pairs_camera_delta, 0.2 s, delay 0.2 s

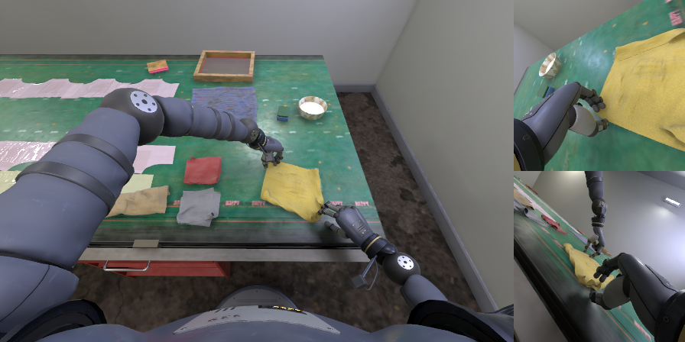R 216 147 656, -33 3 94, -42 -90 -12, 26, tips 15 26 124, 24 68 125, 7 67 125, -10 40 66, -22 39 59. L 51 -29 793, -7 60 79, -85 38 -37, 20, tips 15 -29 125, 24 -64 125, 6 -65 125, -10 -40 66, -21 -39 59. Base. Head 0 55. Camera 1500, 0 -57 -82

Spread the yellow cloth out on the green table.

R: position x=+7 y=+7 z=-8 rotation rx=-0.3 ry=+0.6 rz=-0.4 grip=+1 thumb thumb_x=+0 thumb_y=-1 thumb_z=+0 index index_x=+0 index_y=+1 index_z=+1 middle middle_x=+0 middle_y=+0 middle_z=+0 ring ring_x=+0 ring_y=+0 ring_z=+0 little little_x=+0 little_y=+0 little_z=+0 | L: position x=+0 y=+0 z=+1 rotation rx=-0.1 ry=-0.1 rz=+0.1 grip=+1 thumb thumb_x=+0 thumb_y=+0 thumb_z=+0 index index_x=+0 index_y=-1 index_z=+0 middle middle_x=+0 middle_y=+0 middle_z=+0 ring ring_x=+0 ring_y=+0 ring_z=+0 little little_x=+1 little_y=+0 little_z=-1 | base forward=+0 left=+0 turn_left=+0.0
